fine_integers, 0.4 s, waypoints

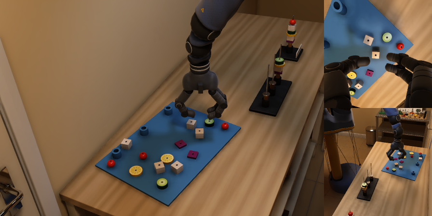R 384 -885 88, 0 0 -100, -99 14 0, 38, tips 0 -31 159, 15 30 160, -15 30 160. Base. Camera 545 177 897, -3 -81 -58, -99 9 -8
38396,-88505,8836,20557,-23703,6,3804,0,-3093,15866,1517,2951,15987,-1517,2970,16009,0,0,0

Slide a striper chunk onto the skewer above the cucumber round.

39259,-87862,6506,20570,-23746,50,3795,0,-3151,15875,1517,2935,15989,-1517,2994,15996,2,-6,6
